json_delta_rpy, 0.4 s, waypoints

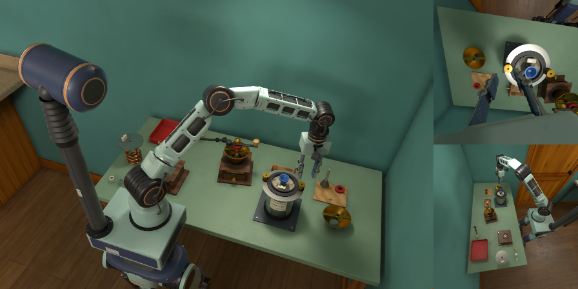R 382 -486 270, 0 1 -100, -38 93 1, 42. Base. Camera -604 -461 1274, 69 24 -68, 33 -94 1

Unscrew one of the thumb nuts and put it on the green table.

{"arm": {"position": {"x": -1.3, "y": 8.4, "z": -58.0}, "rotation": {"roll": -0.1, "pitch": 0.0, "yaw": 0.2}}, "base": {"forward": -0.1, "left": -0.1, "turn_left": 0.0}}
